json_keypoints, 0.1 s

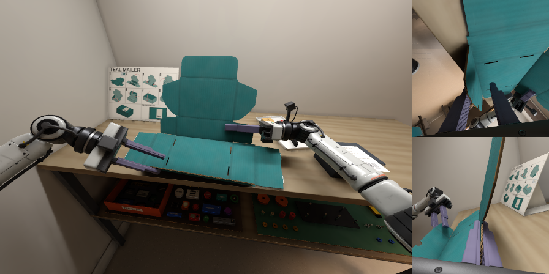R 609 12 114, 2 100 -4, 94 -3 -35, 2. L 439 217 57, 24 -81 -53, 90 -1 44, 38. Base. Head 10 34. Camera 157 16 365, 82 15 -55, 18 -98 0
{"right": {"points": [607.0, -107.4, 118.2, 598.3, 12.8, 117.5, 619.4, 12.2, 109.6]}, "left": {"points": [409.3, 314.0, 121.0, 464.8, 216.2, 70.0, 412.5, 217.1, 44.5]}, "base": [0.0, 0.0, 0.000], "head": [0.176, 0.587]}

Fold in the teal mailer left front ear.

{"right": {"points": [607.0, -107.6, 117.6, 599.2, 12.5, 116.5, 618.0, 12.0, 109.7]}, "left": {"points": [402.8, 348.8, 110.8, 466.9, 252.5, 67.7, 419.5, 253.6, 34.1]}}
